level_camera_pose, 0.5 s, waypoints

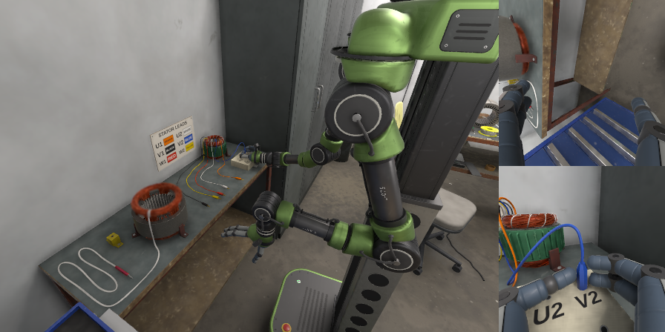R -30 715 1316, -64 3 77, 76 -7 64, 13, tips 0 -15 126, 12 15 130, -12 15 130. L -28 708 581, -59 77 24, 71 64 -29, 126, tips 0 75 145, 12 -74 147, -12 -74 147. Base. Camera 1578, 0 53 85, 100 0 0
R492679579436503577576493564013t500500500i500500500m500500500 L493677395441577524571564471126t500500500i500500500m500500500 B500500500

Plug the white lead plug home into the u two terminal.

R489673549444556561568490572017t500497503i500502500m500502500
